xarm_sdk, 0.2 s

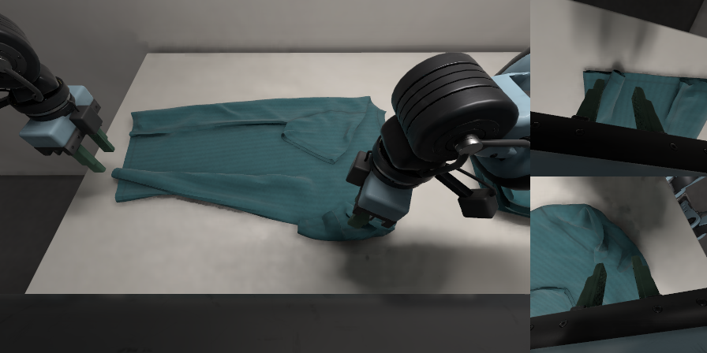R 361 -156 886, -1 1 -100, -89 45 1, 36. L 479 320 878, 0 0 -100, 100 0 0, 40. Base. Head 0 57. Camera 205 0 1230, 54 0 -84, 0 -100 0
right.set_servo_cartesian([361.4, -156.0, 885.9, 179.4, 0.3, -116.9])
right.set_gripper_position(278)
left.set_servo_cartesian([478.6, 319.7, 878.1, 179.8, 0.1, 90.3])
left.set_gripper_position(306)
base.move(0.0, 0.0, 0.0)
head.move(0.0, 57.2)

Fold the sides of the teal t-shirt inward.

right.set_servo_cartesian([365.3, -151.0, 881.9, 179.4, 0.3, -126.4])
left.set_servo_cartesian([478.6, 316.7, 875.1, 179.8, 0.1, 90.2])
base.move(-0.1, 0.0, 0.0)
